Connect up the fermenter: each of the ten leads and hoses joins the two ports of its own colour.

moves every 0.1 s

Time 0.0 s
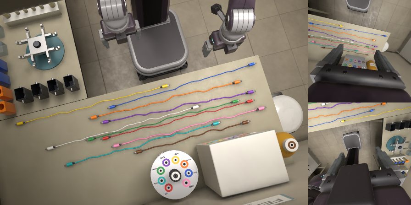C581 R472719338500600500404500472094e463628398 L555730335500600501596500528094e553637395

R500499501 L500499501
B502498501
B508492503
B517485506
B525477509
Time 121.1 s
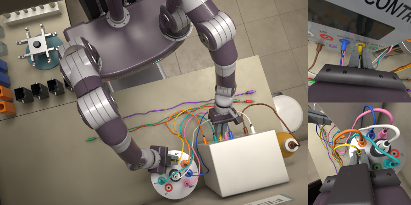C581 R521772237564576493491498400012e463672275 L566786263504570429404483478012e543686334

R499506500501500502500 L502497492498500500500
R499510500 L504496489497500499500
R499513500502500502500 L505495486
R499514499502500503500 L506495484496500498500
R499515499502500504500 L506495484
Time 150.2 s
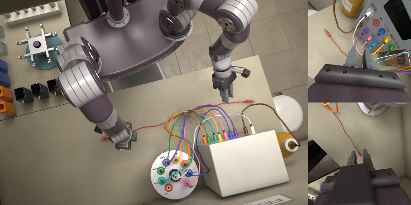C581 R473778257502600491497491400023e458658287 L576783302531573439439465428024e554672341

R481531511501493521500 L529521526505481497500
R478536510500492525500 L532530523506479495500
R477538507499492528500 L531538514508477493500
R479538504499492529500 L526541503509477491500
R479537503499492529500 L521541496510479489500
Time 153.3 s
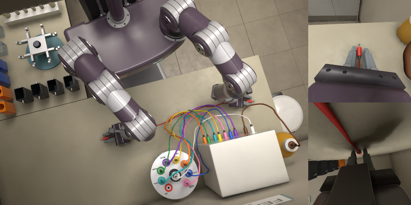C581 R443829258425564480525500403023e488724269 L614830306576564495493500400024e570724308

hold
hold
hold
hold
hold
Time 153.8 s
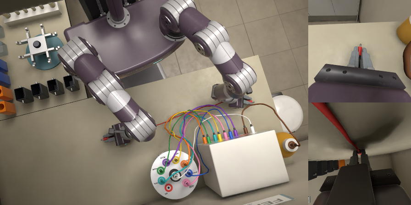C581 R443829258426564480525500403012e487724269 L614830306576564494493500400012e570724308

hold
hold
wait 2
R499491502 L495494504
R502480502500500498500 L491487508500501500500
R509469499498500491500 L485478513500504501500
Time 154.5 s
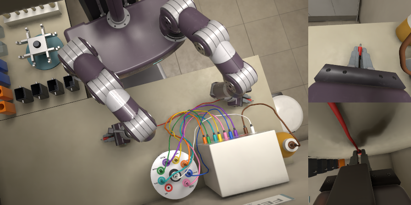C581 R444824258428566480526499403012e487719269 L611827308576565493491500400012e570721309

R514463496495499484500 L481472515500507503500
R518464493494499479500 L480469513500510508500
R521469491494499476500 L480469509500510513500
R524471488495499474500 L480467505499510516500
R527471487495499473500 L480465502498510516500
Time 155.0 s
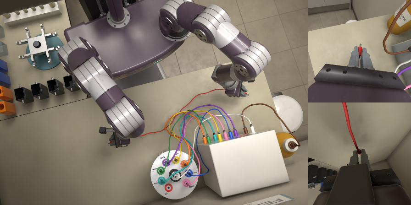C581 R456807253461587471523478405012e478690272 L601811313560578481475495403012e572700317

R529470485496499472500 L480461498498513512500
R531469484497498473500 L481458493497517507500
R534466480498498472500 L483457487495519502500
R535465479499497473500 L486461483494519498500
R529469481500497478500 L490470484495515496500
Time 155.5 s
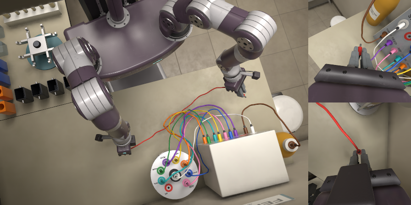C581 R473790244507594466513465407012e460671281 L592791307546579460449487415012e567677330

R523474483501497483500 L494478486496512496500
R520478485502497486500 L496482487496510496500
R520477485502497487500e479516528 L496483488496510496500e498495503
R528467479503496483500e489503504 L495480483495513495500
R535459470506494479500e494498487 L494477476494516493500
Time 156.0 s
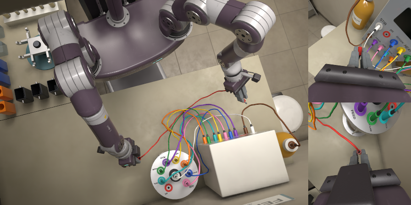C581 R485775235534590472509467406012e447674295 L590781299542572445431486429012e564670332

R538455464508492479500e498501477 L494476472495518491500
R535455462510490482500e501506469 L494477472496518491500
R533457462512489485500 L495481472497518491500
R532461461513488488500 L495488472499519491500
R531477464514488492500e506513470 L496500474501518493500e486512508
